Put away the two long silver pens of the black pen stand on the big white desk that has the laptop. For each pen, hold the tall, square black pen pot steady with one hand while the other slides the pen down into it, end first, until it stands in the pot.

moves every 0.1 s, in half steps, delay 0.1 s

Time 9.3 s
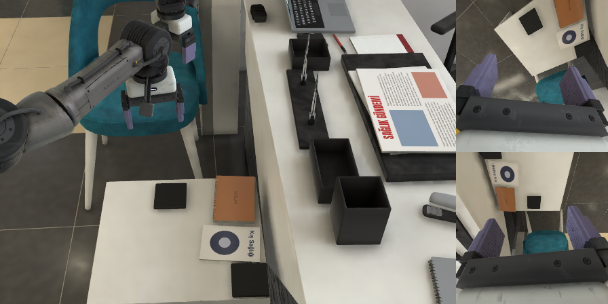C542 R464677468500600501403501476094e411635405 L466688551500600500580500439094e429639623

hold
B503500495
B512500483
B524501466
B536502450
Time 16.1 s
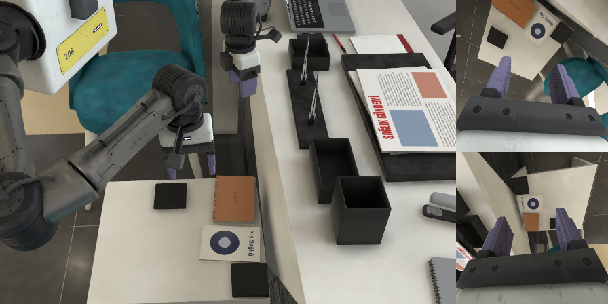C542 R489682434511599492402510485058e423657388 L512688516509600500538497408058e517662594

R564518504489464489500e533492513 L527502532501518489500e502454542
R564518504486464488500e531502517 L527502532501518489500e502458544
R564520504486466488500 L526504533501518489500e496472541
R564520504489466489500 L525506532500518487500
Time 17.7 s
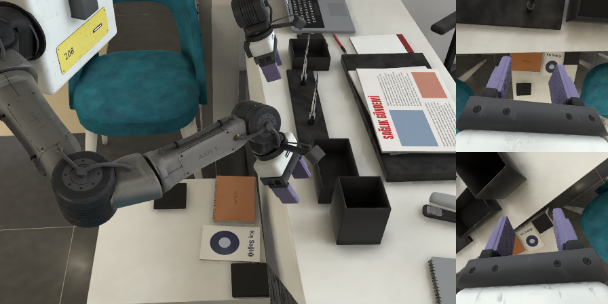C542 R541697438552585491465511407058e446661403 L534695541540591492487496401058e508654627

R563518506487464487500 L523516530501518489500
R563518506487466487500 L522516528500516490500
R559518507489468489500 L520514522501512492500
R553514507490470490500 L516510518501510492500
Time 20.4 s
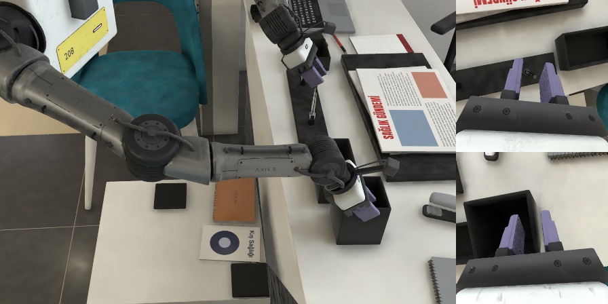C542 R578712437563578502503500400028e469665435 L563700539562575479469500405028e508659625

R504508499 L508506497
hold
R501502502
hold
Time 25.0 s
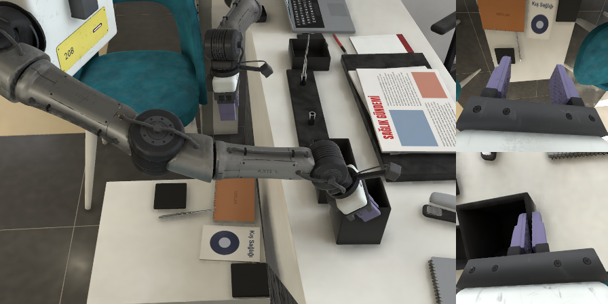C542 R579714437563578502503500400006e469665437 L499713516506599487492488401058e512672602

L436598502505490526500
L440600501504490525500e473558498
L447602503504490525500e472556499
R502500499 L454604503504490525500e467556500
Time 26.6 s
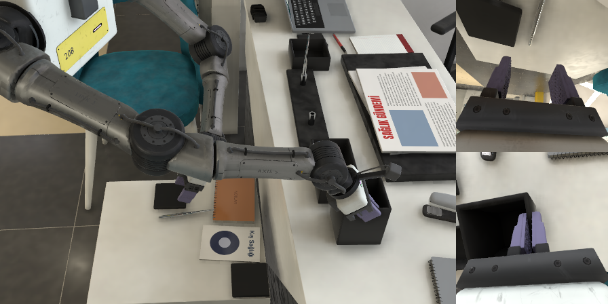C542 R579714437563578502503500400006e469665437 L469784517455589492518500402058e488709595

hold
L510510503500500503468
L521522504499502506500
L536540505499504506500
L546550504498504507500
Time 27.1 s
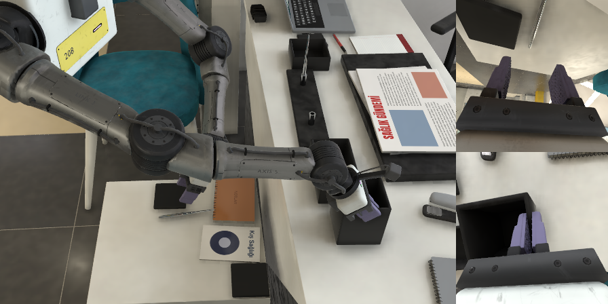C542 R579714437563578502503500400006e469665437 L472787517453588492517500402058e488709593

L548554506499504508500
L541548506499504508500
L531538504
L520530502
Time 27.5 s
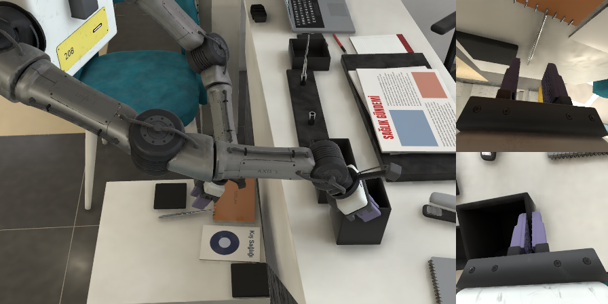C542 R579714437563578502503500400006e469665437 L481797519448585493514500401026e486712586

L512528503
L507530502
L506528501
L506526501
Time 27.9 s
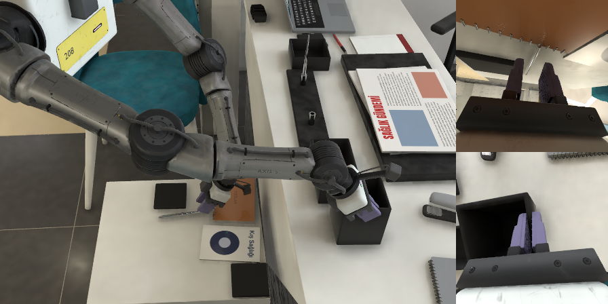C542 R579714437563578502503500400006e469665437 L483803519448585493514500401026e484714582

hold
hold
L500500500
L500500500500500500474
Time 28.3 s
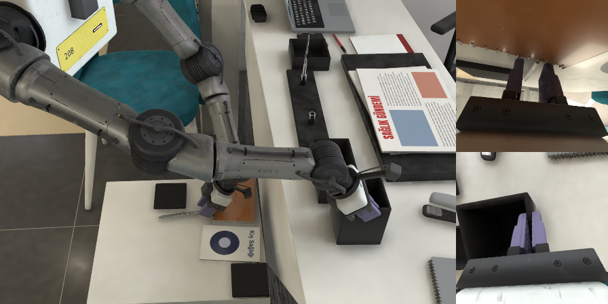C542 R579714437563578502503500400006e469665437 L484806519448585493514500401026e483714580

hold
hold
hold
hold
hold
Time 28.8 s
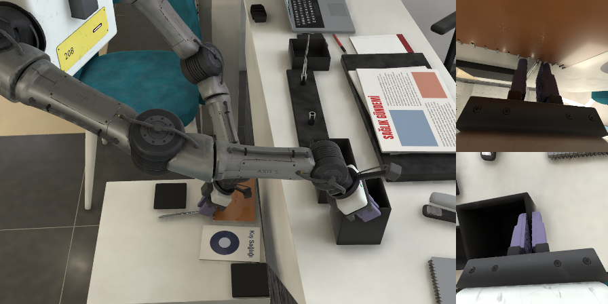C542 R579714437563578502503500400006e469665437 L484806519448585493514500401008e483714580

hold
hold
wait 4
L502502499
hold
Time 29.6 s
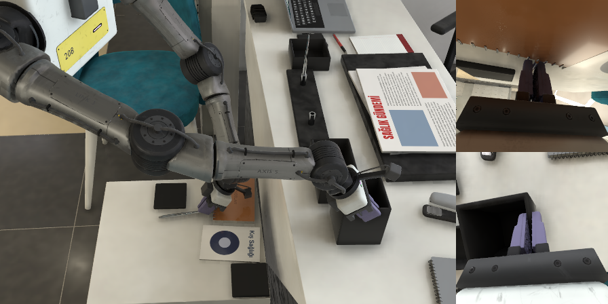C542 R579714437563578502503500400006e469665437 L484806519448585493514500401004e483714580

hold
L500488500
L499474498
L497458500e522482528
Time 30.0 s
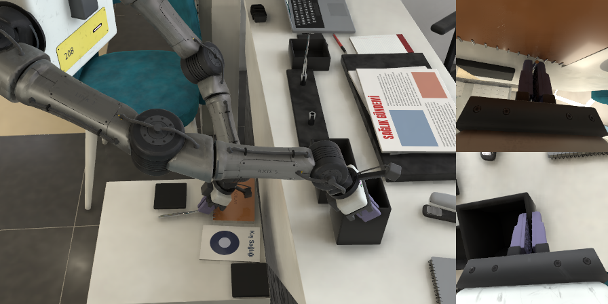C542 R579714437563578502503500400006e469665437 L484803519448585492514500401004e484713582

L498450501e526478533
L496440501
L494434499
L494442499
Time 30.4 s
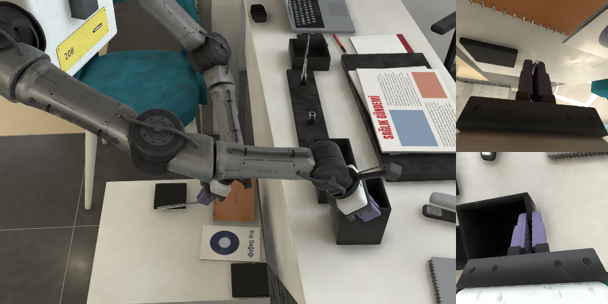C542 R579714437563578502503500400006e469665437 L483792519448585493514500401004e489709589

L497458500
L498478501
hold
hold
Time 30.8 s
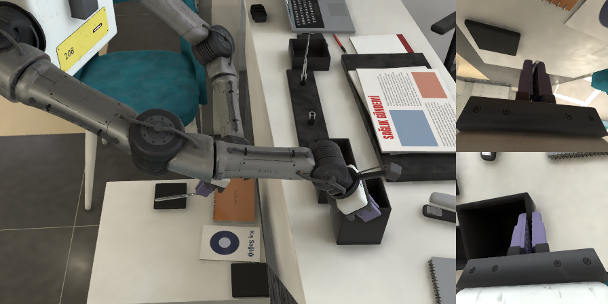C542 R579714437563578502503500400006e469665437 L483786519448585493514500401004e491707592

hold
L505484496499500496500
L508464494498502491500
L517436489496504485500
L521414488495504481500e534458524
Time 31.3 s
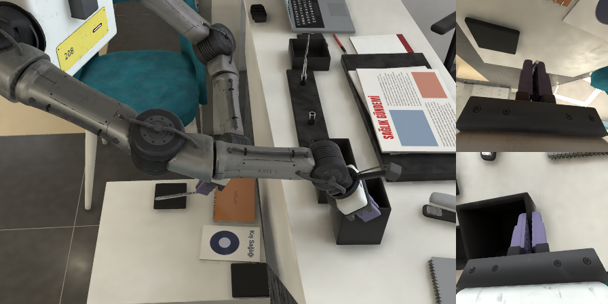C542 R579714437563578502503500400006e469665437 L484781518451587492514499401004e493704595

L526398485494504479500e541450524
L527392486494504476500
L528390483494504476500
L525390483494504476500
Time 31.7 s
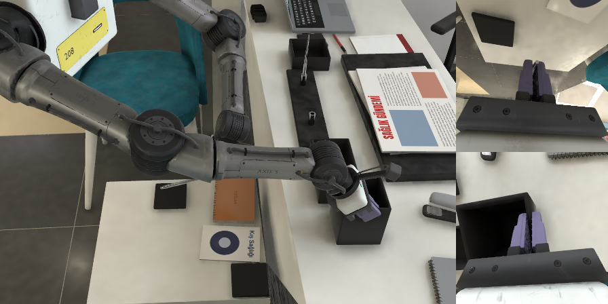C542 R579714437563578502503500400006e469665437 L489760515466593490510493401004e501694599

L528390483494504476500
L528390483494506476500
L528390483494506476500e534444494
L525390483494504476500e532442493
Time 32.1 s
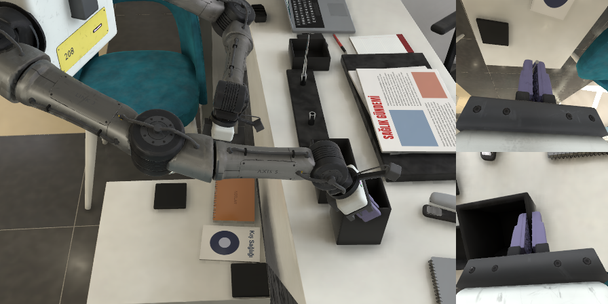C542 R579714437563578502503500400006e469665437 L494737512482597486505487401004e507684599

L528390483495504474500e530442489
L529390482495504474500e527442486
L532390480495504474500
L537394476493506472500
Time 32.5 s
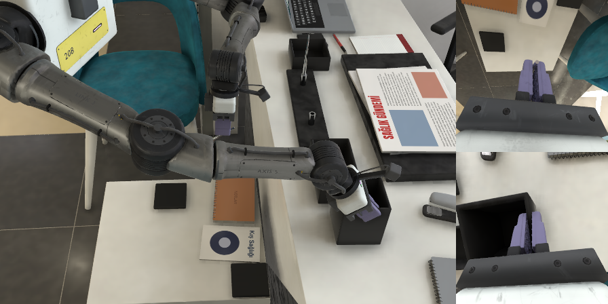C542 R579714437563578502503500400006e469665437 L500715508500599483499483401004e513672597

L548398470492506471500
L557402463493506468500
L568412457493506468500
L574422452493506468500e515446468
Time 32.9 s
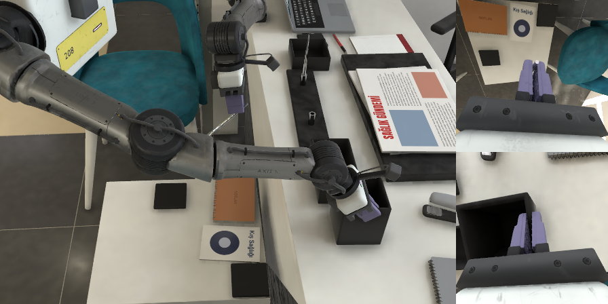C542 R579714437563578502503500400006e469665437 L510694502520595478491479403004e517660591

L582434446491506469500e512452470
L590442443490506467500
L593452440493506468500
L595460439493504468500
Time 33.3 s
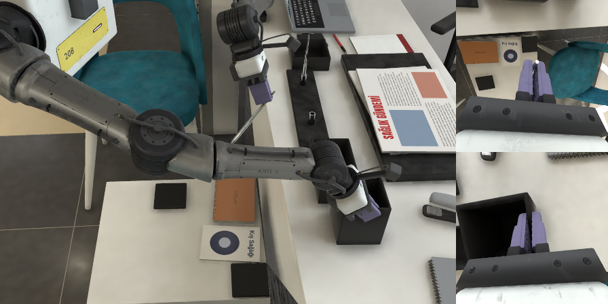C542 R579714437563578502503500400006e469665437 L528681491539587471482476405004e519652583

L596464438491506466500e502476460
L597468439491506466500
L599470441491506466500
L594478442491506469500
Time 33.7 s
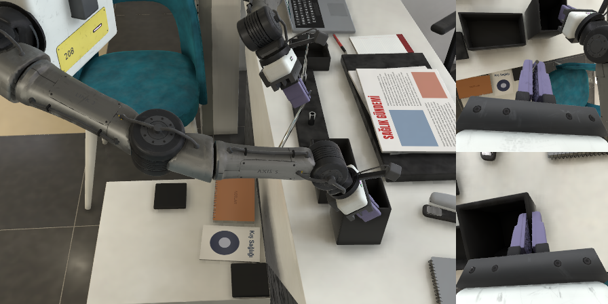C542 R579714437563578502503500400006e469665437 L548673478557574465473477407004e519648574

L597488442493506472500e493498449
L598494444493504475500e491500443
L598500447493504478500e489502440
L592504452494504479500e486504440
